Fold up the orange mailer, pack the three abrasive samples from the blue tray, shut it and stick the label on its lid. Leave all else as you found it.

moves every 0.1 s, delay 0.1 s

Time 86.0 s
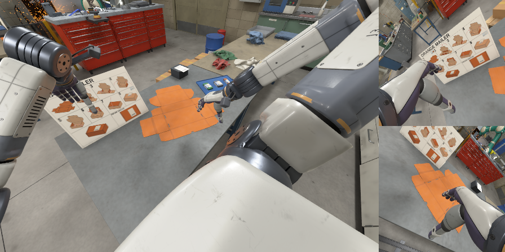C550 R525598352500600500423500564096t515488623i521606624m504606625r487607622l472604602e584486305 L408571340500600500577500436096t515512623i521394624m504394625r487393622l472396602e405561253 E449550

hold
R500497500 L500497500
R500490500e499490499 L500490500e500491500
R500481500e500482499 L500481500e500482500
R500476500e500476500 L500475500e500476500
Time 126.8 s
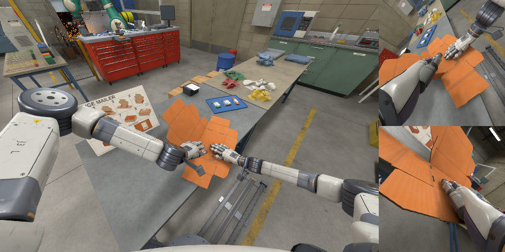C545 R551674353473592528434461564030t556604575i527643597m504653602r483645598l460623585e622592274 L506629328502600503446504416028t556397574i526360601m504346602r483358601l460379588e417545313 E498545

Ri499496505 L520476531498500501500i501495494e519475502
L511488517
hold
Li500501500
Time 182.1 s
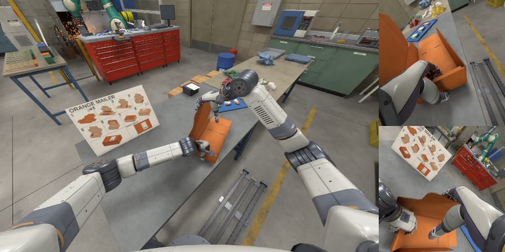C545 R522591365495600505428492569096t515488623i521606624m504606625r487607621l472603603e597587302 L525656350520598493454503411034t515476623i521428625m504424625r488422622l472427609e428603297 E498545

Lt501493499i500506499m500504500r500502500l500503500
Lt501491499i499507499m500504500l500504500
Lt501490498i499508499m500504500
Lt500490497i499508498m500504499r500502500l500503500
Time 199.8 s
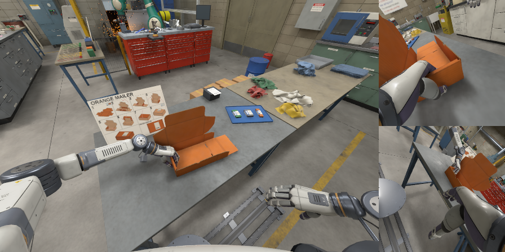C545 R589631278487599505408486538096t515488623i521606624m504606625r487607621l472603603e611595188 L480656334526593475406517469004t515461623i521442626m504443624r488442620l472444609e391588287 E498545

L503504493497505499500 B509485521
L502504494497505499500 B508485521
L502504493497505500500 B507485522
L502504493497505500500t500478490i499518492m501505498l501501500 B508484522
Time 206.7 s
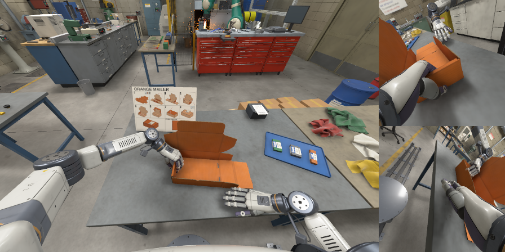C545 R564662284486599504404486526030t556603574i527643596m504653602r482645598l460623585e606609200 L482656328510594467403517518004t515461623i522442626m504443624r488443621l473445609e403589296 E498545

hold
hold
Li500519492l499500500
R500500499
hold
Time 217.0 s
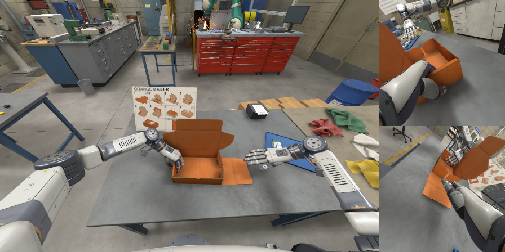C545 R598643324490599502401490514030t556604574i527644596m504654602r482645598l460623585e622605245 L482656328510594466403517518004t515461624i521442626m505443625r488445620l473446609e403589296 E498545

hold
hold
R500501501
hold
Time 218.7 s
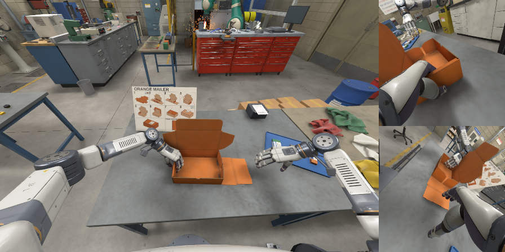C545 R599638322488599502402488514095t516492624i521601625m504603625r488604622l472602603e624603243 L482656328510594467403517518004t515461623i520442626m505443625r488445620l473446609e403589296 E498545

R495491505501499515500t500510500i500488500m500488500r500489500l500495503 L498496500499500493500
R496502504501500512500t500511500i500488500m500488500r500488500l500487503 L497497501500500490500
R498515502501500509500t500506500i500495500m500488500r500489500 L496499501500500489500t498487495i500514495m499501499
R499526500501500507500t500504500i500496500m500495500r500495500l500492501 L496500500500500488500
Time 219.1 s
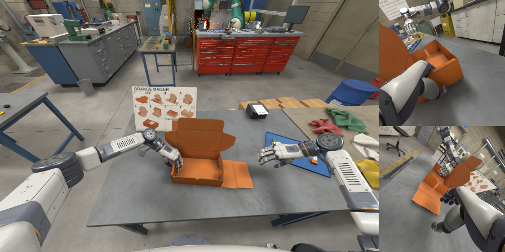C545 R596634324470595504405470513060t515509625i521582625m504586625r487587622l472592608e622605245 L482655328517592466405524518004t515461623i521442626m505443625r488444620l473445609e402590294 E498545

R500530500501500505500t500503500m500495500r500495500l500495500 L496501500499500488500
R500531500501500504500r500496500 L496501500499500487500i499513495
R500531500501500504500i500498500m500499500 L496501500500500488500
R500523500500500504500t500511498i500493499m500496499 L497501500500500491500r500500501
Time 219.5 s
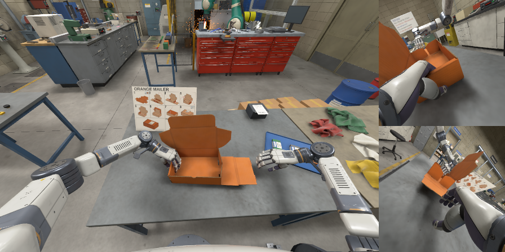C545 R596645324463593505408462512049t515515625i521578625m504579625r487580622l472581609e618610245 L481655328532588465410539518005t515462624i522442626m504442625r488444620l473445609e402595290 E498545

R500512500500500502500t500505500i500497500m500498500 L498500500t498484494i499514495
Rt500499500i500501500m499500500 Li499514494r500501500
Rm500502501 Lt499482493i499515494m501502499r500502499
Ri500503500 Lt499479491i499517493m501503499r500503499
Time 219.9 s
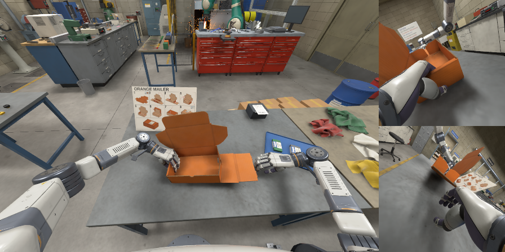C545 R596651324459591505410459512040t515520624i521575625m504576625r487579622l472580609e616611246 L480655328538585465413546518004t515461623i521442626m504442625r488444621l473445609e402597289 E498545

Lt499478490r500502499
L500500500500500499500
hold
hold
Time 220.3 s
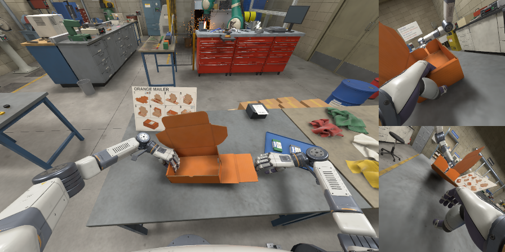C545 R596651324460591505410459512047t515516624i521578625m504578626r487579622l472580609e616611246 L480655328538585465413546518004t515461623i523442626m505443625r488444621l473445609e402597289 E498545

R491499494500502500500
R481498487500504501500
R475498483500505502500
R475497483501504502500 L500499500500500501500
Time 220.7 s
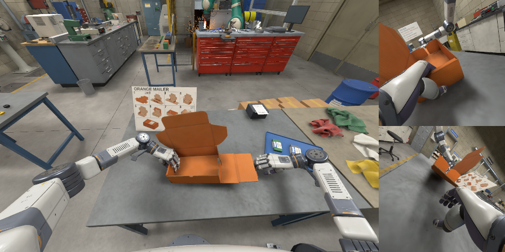C545 R592651322459591506410459514047t515516624i521578625m504578626r487579622l472580609e615613242 L480655328539585465413547517004t515461623i523442626m505443625r488444621l473445609e402597289 E498545

R475498484501504502500 L502499500500500505500e499492505
R476499485500504502500 L504499501501500510500
R485499490 L505499500501500513500
R494499496500501501500 L504499500501500513500t499481492i497515494r500501500
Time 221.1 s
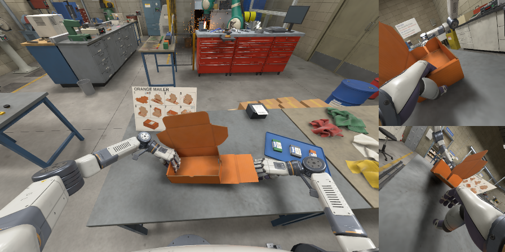C545 R582650316458590509412457519047t515516624i521578625m504578626r487579622l472580609e611616231 L481655328533588465410541518004t515461623i523442626m505443625r488444621l473445610e402595290 E498545

L503499500500500509500t498486494i498512495m500501499
hold
Lt500485494
hold
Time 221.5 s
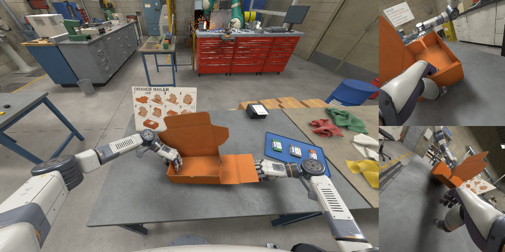C545 R581650315457590510412456520047t515516624i521578625m504578626r487579622l472580609e611616230 L482655328522591466406529518005t514463624i521443625m505443624r487444621l473445609e402591293 E498545

hold
L502500499502500503500t500492497i499505498
L505500499503499507500t499500500i499500500m500501500r500501500l500501500
L506499499504498509500t500502500i500498500m500498500r500498500l500498500
L506499499504498509500t500503500i501495500m500495500r500495500l500495500
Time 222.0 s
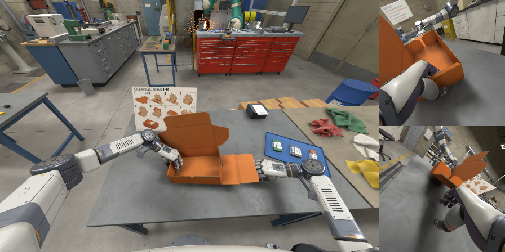C545 R581650315457590510412456520047t515516624i521578625m504578626r487579622l472580609e611616230 L482655328518593468405525518006t514464624i521443625m505443624r487444621l473446609e402590293 E498545

L506499499505498509500t500510500i501488500m500488501r499485501l500484500
Rm499500499 L506499499504498509500t501516500i500485500m500487501r500488500l500482500
L506499500504498509500m500490501r500491500
L506501500503498507500t501507500i499494500m500494500r501491500l500492500
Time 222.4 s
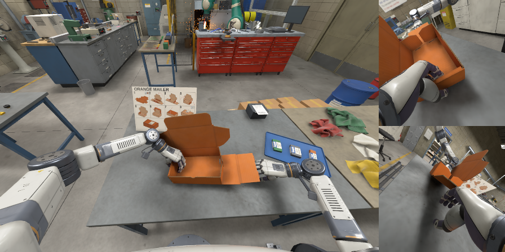C545 R581650315457590510412456520047t515516624i521578625m504578625r487579622l472580609e611616230 L484655328507596474402511516026t514474624i522432625m504433625r487433621l473432610e401587295 E498545

L504503500503499505500t500501500r500492500e502493505
L502505500
L500506499m499497501r500494501
R499500500m501500501 L500508500t500499500
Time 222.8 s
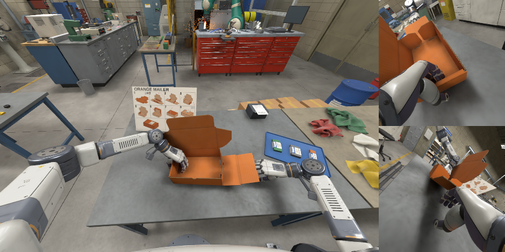C545 R581650315457590510412456520047t515516624i521578625m503578625r487579622l472580609e611616230 L485656328500597478401504515038t515480624i521427625m505428624r488428620l473424610e402584297 E498545

R493494501501499504500 L500509500m499496502r500494502
R487487502502498508500 L500510500
R482480504502497508500
R481478505501497506500 L499509500499500501500m499495502r499493502
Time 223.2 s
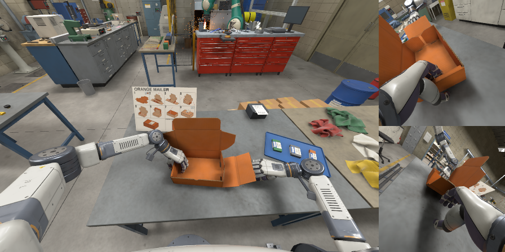C545 R579649315454588510414453519046t515516624i521578625m504577626r487579622l472580609e610617231 L486656328501598478401504515037t515480624i521427625m504428624r488428620l473424610e402585297 E498545

R479478505500497505500m500502500 Lm499495502r499494502
R477480504501497506500
R475483505501497508500
R474487506501497510500 Lm499495502
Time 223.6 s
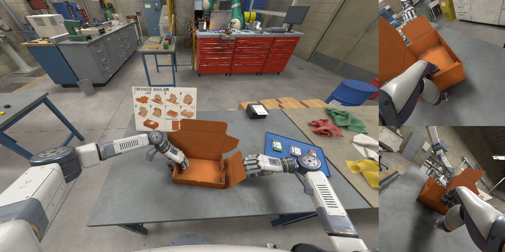C545 R571640317447584510417446515047t515516624i521578625m504577626r487579622l472580609e608619233 L486657328501598478401504514037t515480624i521427625m504428625r488426621l473424610e402585297 E498545

R472492507501498512500 Lr499495502
R471498508502499513500 Lr498495502
R470503508502500514500 Lm499494503
R472504508502500514500
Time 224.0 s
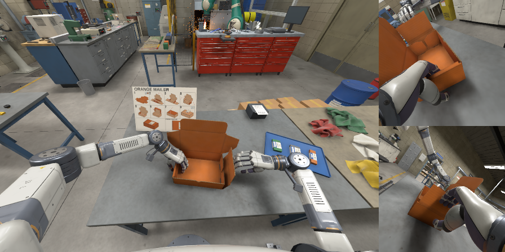C545 R558635319433574510427433511047t515516624i521578625m504578625r487579622l472580609e602623236 L486657328501598478401505514038t515480624i521427625m504427625r488426622l473424610e402585297 E498545

R481504505501500510500m499501500
hold
Rm500499500
hold
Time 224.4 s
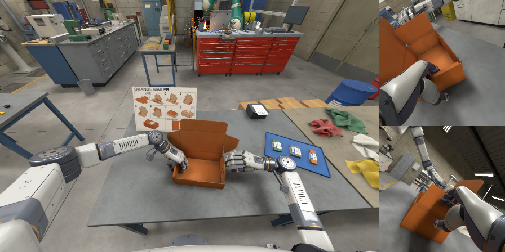C545 R550635321424564511437423509047t515516624i521577625m504579626r487579622l472580609e595627238 L486657328502598478401505514038t515480624i521427625m504427625r487426622l473424610e402585297 E498545

Lr499495501
Lm500493502
R500501502
R500501503i500501501
Lm500493502
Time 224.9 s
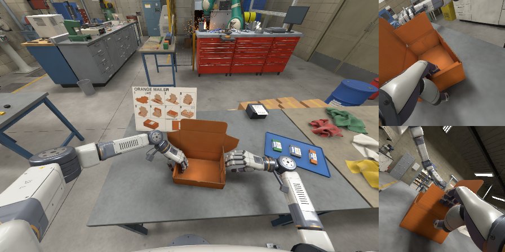C545 R551635321424564511437423509046t515516624i521577625m504578626r487579622l472580609e595627238 L486657328501598478401505514038t515480624i521427625m504427625r487426622l473424610e402585297 E498545

Lr499496500
Ri500502500
hold
Lm500492502
R496501503500499498500 Lr500498501
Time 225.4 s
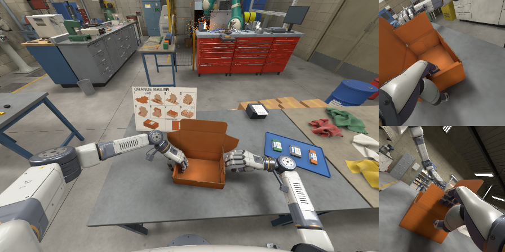C545 R550635321424564511437423509047t515516624i521577626m504578626r487579622l472580609e595627238 L486657328501598478401505514038t515480624i521427625m504427625r487424621l473424610e402585297 E498545

R488502506500498495500 Lm499492502
R481503508499498492500 Lr500499501
R479505507498499488500
R481507505498500485500i500502500 Lr500499501
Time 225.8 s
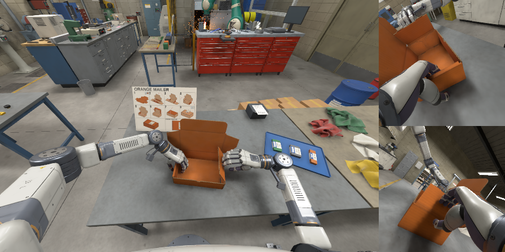C545 R547636323428568509432427508046t515516624i521577626m504578626r487579622l472580609e595627240 L486657328501598478401505514038t515480624i521427625m504427625r487425622l473424610e402585297 E498545

R485509503498501484500i500503500
R489510502498501483500m500502500
R492510502498500483500i500499500 Lr500500501
R495510502496499484500
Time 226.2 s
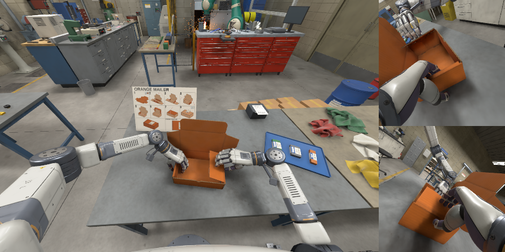C545 R541639324444582507418443510047t515516624i521580626m504576625r487579622l472580609e597625243 L486657328501598478401505514038t515480624i521427625m504426625r487425622l473424610e402585297 E498545

R497511502494498487500m499502501
R498513501492497489500 Lm499494502
R498513501490496490500
R498513500489496491500
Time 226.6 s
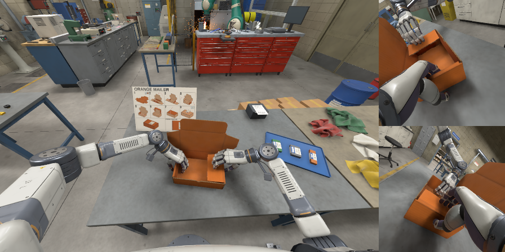C545 R540644324460592500409460511047t515516624i521578626m504579625r487579622l472580609e600623248 L486657328502598478401505514039t515480624i521427625m504425625r488425622l473424610e402585297 E498545

R498512500488497492500 Lm500495502r500501500
R498511499488497492500m501499500
R497510499488497492500
R498508499491498493500m501498500 Lm500496502
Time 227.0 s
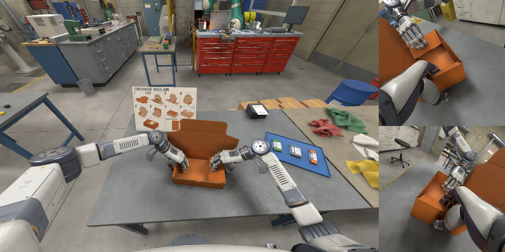C545 R540648323471594484405473512048t515516624i521578626m503580626r487579622l472580609e600622255 L486657328502598478401505514038t515480624i521427625m504426625r488425622l473424610e402585297 E498545

R499505500495499497500m500498500
Rm500498500
Rm500498500
Rm500498500 Lr499501500
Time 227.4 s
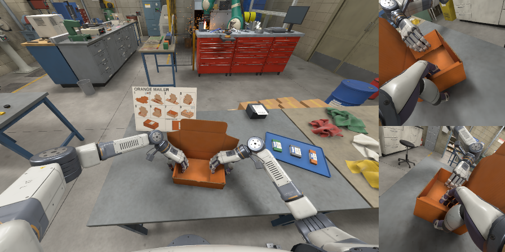C545 R540650322476594475403479512048t515516624i521578626m504579625r487579622l472580609e600621259 L486657328502598478401505514038t515480624i521427625m504426625r488426622l473424610e402585297 E498545

R500501500500500499500t500505500i500494500m500499500l500495500 Lm499496503
R502505500500500496500
R504509499501500492500i500494500
R506511498502500491500t500505499i500496499m500498499l500496500 Lm500496502
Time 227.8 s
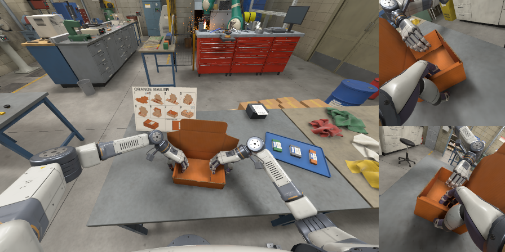C545 R540651322479595476402482512042t515520624i521574626m504578626r487579622l472576609e600621259 L486657328502598478401505514038t515480624i521427625m504426626r487426622l473424610e402585297 E498545

R506511498503500490500t500505499i500496499m500498499r500499500 Lr501500500
R506511498502501490500t500506499i500495499m500497499l500496500
R505510498502501491500m500497500r500499500 Lm500497502
R504507499501500494500t500505499i500495499m500497500r500498500
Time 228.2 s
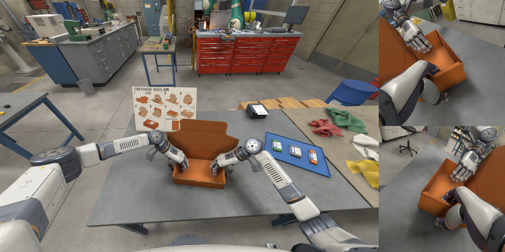C545 R543655321492597479401495512034t515525623i521572625m504576625r487578622l472572609e602620258 L486657328502598478401505514038t515480624i521427625m504426625r488426622l473424610e402585297 E498545

R503505499t500505499i499493499m500497500
Rt500505499
Rt500504499i499492499m500497500r500498499 Lm499498502
Rt500504499r500498499
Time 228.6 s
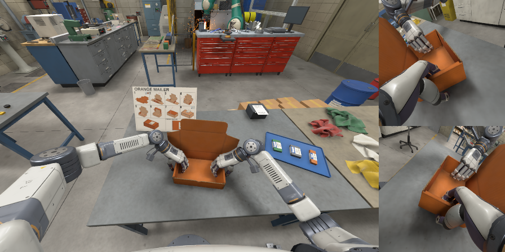C545 R543655321495598480401497512028t516531622i521573625m504575625r487576622l472572609e602620258 L486657328502598478401505514038t515480624i521427625m504426625r488426622l473424610e403585297 E498545

Rt500504499i500491499
Rt501506499i500490499m500495500r500499500 Lm500498502
Ri500489498m500495499l500499500
Rt501507498i500488498r500498500
Rt501508498m500495499
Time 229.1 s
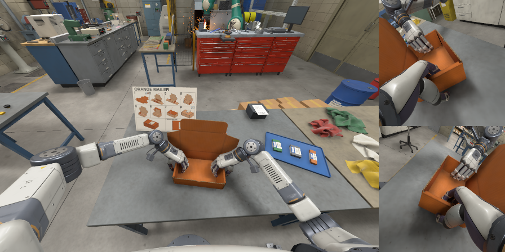C545 R543655321495598480401497512024t516533622i521571625m504573625r488574621l472571609e602620258 L486657328502598478401505514038t515480624i521427625m504426625r488426622l473424610e403585297 E498545

Rt501509497i499488498r500498500l500498500 Lm500499502
Rt501510497i499487497m500495499
Rt501511496r500498500
Rt501512496i500486497m500494499
Rt501513496r500497500l501498500
Rt501514495i500485496m500494498
Rt501515494 Lm499499501
Rt502516494i499484496m500493498r500496499
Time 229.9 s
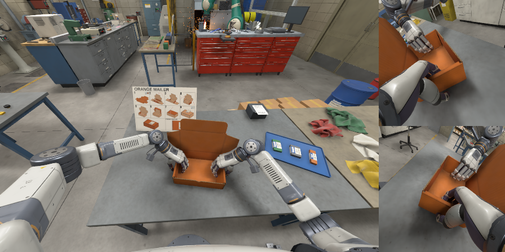C545 R543655321495598480401497512023t516534622i521571625m504573625r487573622l472570609e602620258 L486657328502598478401505514038t515480624i521427625m504426626r488426622l473424610e403585297 E498545

Rt502517493
Rt502518493i499483496
Rt502519492
hold
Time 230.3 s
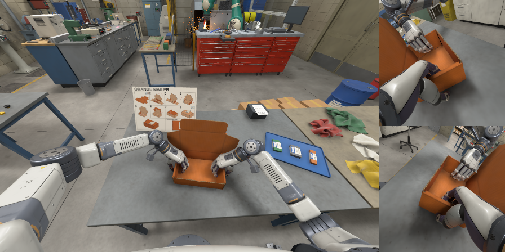C545 R543655321495598480401497512022t516534622i521570625m504572625r487572621l473570609e602620258 L486657328502598478401505514038t515480624i521427625m504426625r488426622l473424610e403586297 E498545

R504504500500500500500t502520491i500482495m501493498l500498500
R504503500499500503500
R504502500499501505500t503524490i499477494m501489498r501496499 Lm500500501
R503501500498500506500t503524490l500497499 Lr499499500
